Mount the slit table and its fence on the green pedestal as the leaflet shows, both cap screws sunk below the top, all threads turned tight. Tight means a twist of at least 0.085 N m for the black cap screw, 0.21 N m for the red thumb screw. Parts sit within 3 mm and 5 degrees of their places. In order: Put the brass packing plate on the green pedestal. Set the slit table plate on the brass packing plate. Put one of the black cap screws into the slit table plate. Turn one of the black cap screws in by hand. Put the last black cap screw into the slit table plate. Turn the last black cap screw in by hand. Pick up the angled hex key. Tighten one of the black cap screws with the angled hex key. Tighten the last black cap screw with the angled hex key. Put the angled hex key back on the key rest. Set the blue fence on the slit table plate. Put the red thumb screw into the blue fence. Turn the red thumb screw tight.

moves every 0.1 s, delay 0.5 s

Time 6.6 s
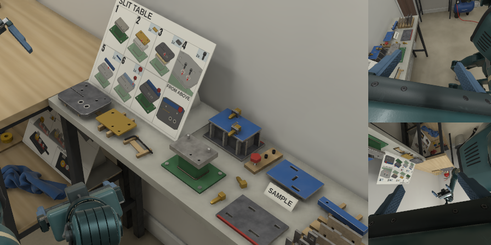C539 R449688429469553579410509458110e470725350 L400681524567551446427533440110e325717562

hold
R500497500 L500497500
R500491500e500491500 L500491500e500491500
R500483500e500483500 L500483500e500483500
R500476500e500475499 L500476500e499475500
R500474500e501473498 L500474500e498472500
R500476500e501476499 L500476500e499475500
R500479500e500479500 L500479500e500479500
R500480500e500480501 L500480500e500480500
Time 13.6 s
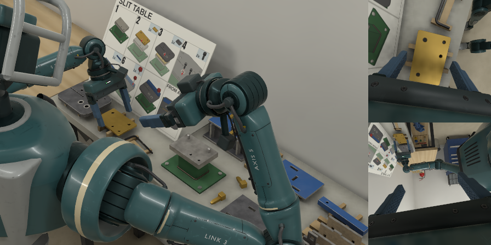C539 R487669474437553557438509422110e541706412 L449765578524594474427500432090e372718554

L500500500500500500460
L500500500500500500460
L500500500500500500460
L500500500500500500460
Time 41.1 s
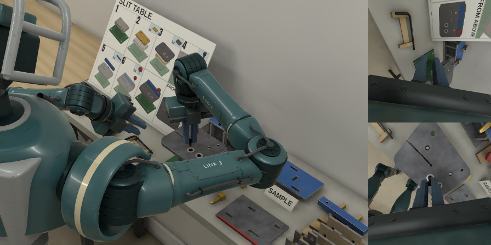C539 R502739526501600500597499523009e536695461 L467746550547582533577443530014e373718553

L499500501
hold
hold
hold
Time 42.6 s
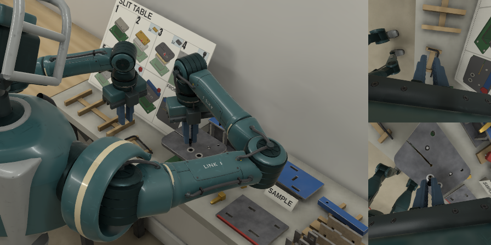C539 R502739526500600500597500523009e536695461 L458749561495600507581500559014e386707556

R500506500
R500506500
R500506500
R500506500
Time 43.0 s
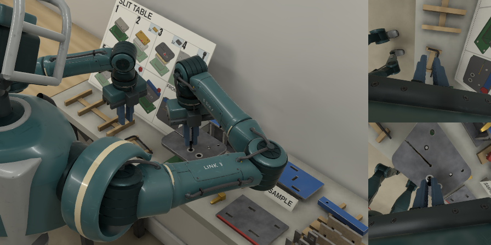C539 R502741526500600500597500523009e536696460 L458749561495600507581500559014e386707556

R500506500
R500506500
R500506500
R500505500
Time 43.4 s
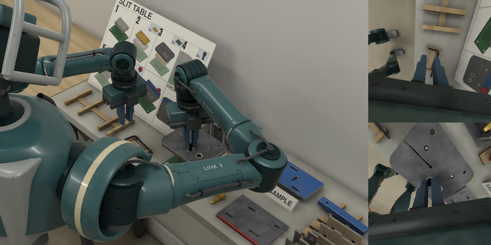C539 R502744526500600500597500523009e536698460 L458749561495600507581500559014e386707556

R500505500
R500500500
hold
hold
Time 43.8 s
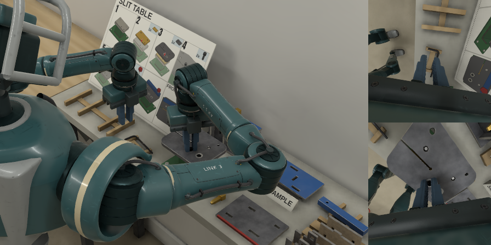C539 R502746526500600500597500522009e536698460 L458749561495600507581500559014e386707556

hold
hold
hold
R500500500500500500510
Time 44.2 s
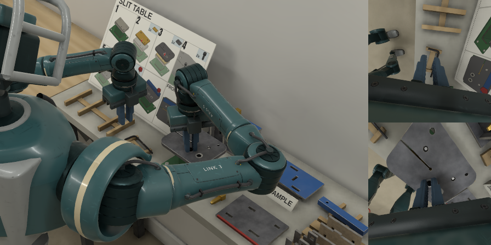C539 R502746526500600500597500523008e536698460 L458750561495600507581500559014e386707556

R500499500500500500505
hold
hold
hold
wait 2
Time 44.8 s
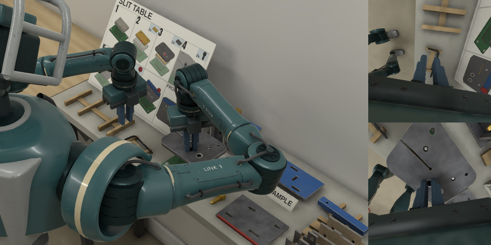C539 R502746526500600500597500523016e536698460 L458749561495600507581500559014e386707556

hold
R500500500500507500494
R500500500500517500500
R500500500500534501500
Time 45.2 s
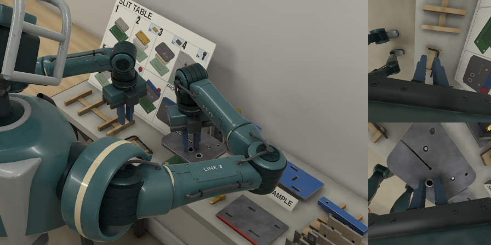C539 R502746526500600500597500523013e536698460 L458749561495600507581500559014e386707556

R500500500500549501500
R499500500500557501500
R499500500500559500500
R499501500500559500500
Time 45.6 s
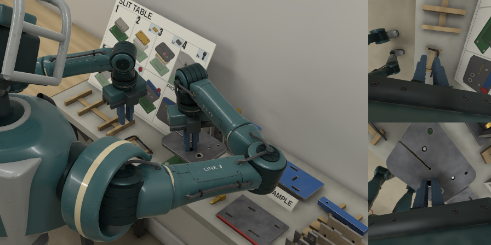C539 R502746526500600500599500511008e536699460 L458749561495600507581500559014e386707556

R499501500500559501500
R499501500500560501500
R499501501500560501500e499503500
R499501501500559501500
